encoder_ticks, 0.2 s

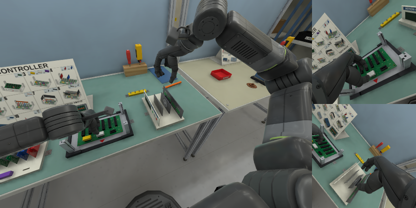R joints 106 60 -70 116 87 -85 37, 442 -220 270, 0 0 -100, 94 34 0, 46, tips 15 16 124, 24 77 125, 6 78 125, -10 40 66, -21 40 60. L joints 87 38 -86 124 48 -91 87, 445 93 80, 2 -1 -100, -100 -3 -2, 23, tips 15 -28 124, 24 -66 126, 6 -66 125, -10 -39 64, -21 -39 59. Torso joints 271. Base. Camera 99 -33 503, 65 -29 -70, -38 -92 2
3258,2736,1246,3366,3041,1082,2467,46,15,16,124,24,77,125,6,78,125,-10,40,66,-21,40,60,3033,2478,1072,3464,2589,1017,3037,23,15,-28,124,24,-66,126,6,-66,125,-10,-39,64,-21,-39,59,271,0,0,2048

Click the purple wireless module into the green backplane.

3259,2736,1247,3365,3042,1080,2467,46,15,17,124,24,77,125,6,78,125,-10,40,66,-21,40,60,3089,2487,1105,3469,2665,994,3017,23,15,-28,124,24,-65,125,6,-66,125,-10,-40,66,-21,-39,59,270,0,0,2048
